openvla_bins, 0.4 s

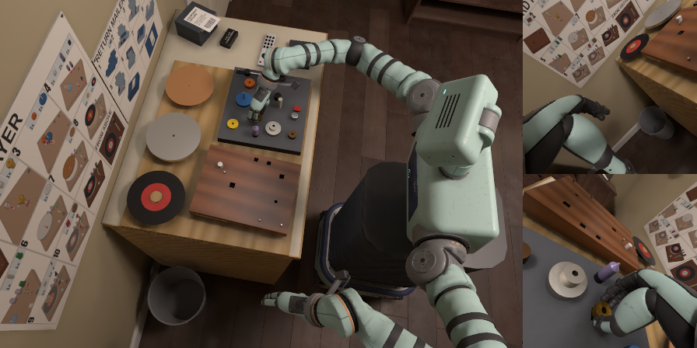R -9 -194 1203, -4 38 92, -63 71 -32, 19, tips 13 24 105, 20 56 106, 5 55 106. L 61 305 855, -4 39 92, 99 16 -2, 81, tips 13 10 103, 18 -89 104, 3 -90 105. Base. Camera 1095, 4 -39 -92

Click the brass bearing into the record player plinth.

130 114 94 128 128 128 12 128 128 128 128 128 128 128 128 128 128 128 128 128 128 128 255 128 128 128 128 128 128 128 128 128 128 128 128
